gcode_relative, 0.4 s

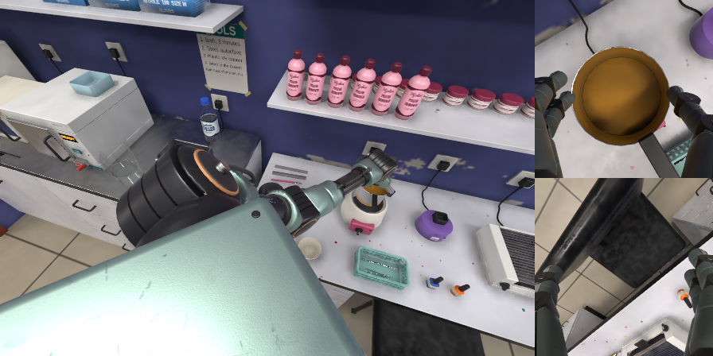R 545 -237 1033, 0 0 -100, 0 100 0, 126, tips 0 -75 146, 12 74 147, -12 74 147. L 705 369 995, 51 16 -85, 20 -98 -6, 100, tips 0 55 147, 12 -65 147, -12 -61 148. Camera 91 70 1676, 29 58 -76, 89 -46 0

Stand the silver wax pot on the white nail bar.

T1 G91 G1 X0.0 Y0.1 Z0.0
T2 G91 G1 X1.6 Y-1.3 Z-0.5 A0.0 B0.0 C0.0 S85.4
